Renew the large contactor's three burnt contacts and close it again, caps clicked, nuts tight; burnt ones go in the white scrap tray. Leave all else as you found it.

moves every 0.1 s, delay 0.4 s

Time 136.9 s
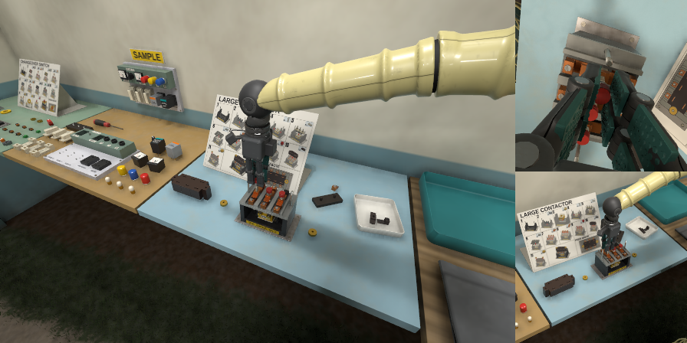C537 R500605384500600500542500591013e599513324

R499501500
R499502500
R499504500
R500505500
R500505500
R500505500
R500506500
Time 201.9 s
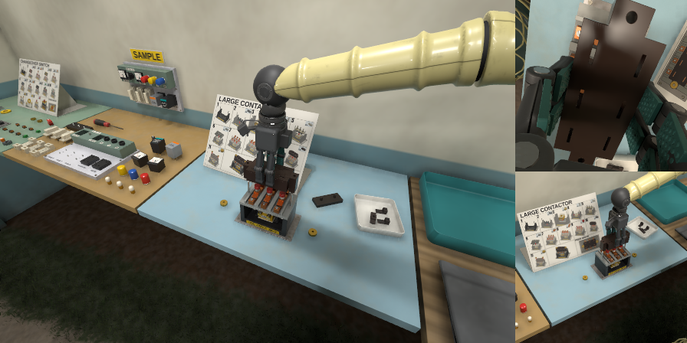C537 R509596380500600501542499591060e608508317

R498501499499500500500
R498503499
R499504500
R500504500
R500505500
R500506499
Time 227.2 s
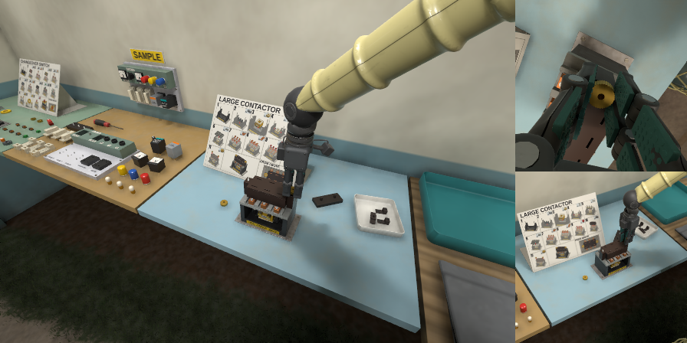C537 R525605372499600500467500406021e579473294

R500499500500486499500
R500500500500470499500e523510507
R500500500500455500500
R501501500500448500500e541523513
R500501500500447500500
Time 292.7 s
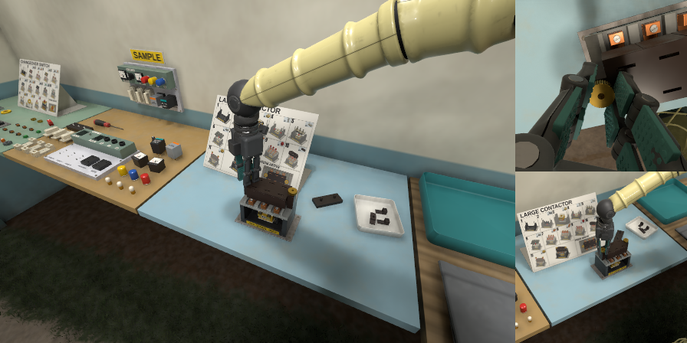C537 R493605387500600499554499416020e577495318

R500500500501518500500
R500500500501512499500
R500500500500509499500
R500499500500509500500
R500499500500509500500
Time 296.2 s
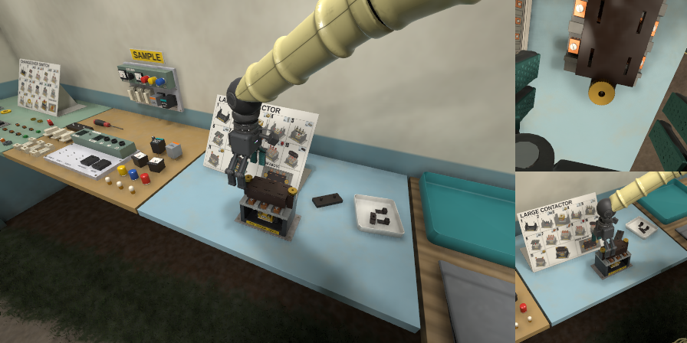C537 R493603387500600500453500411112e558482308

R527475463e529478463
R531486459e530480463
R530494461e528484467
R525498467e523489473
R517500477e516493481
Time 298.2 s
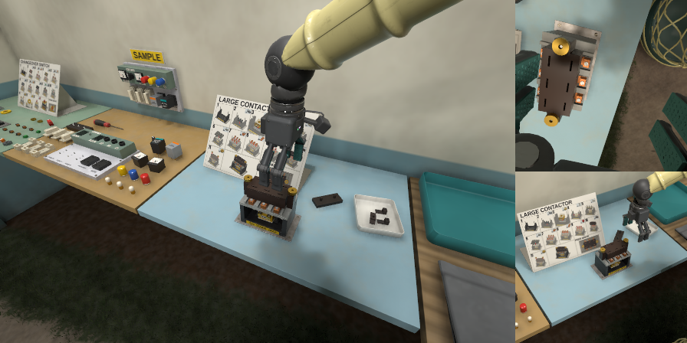C537 R515580359500600500453500411112e581464277

hold
hold
hold
hold
hold
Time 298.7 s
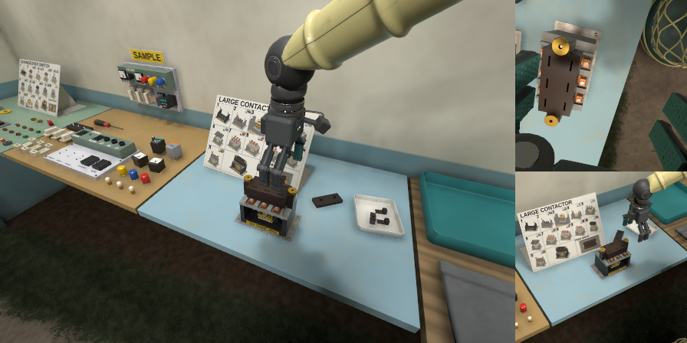C537 R515580359500600500453500411112e581464277

done
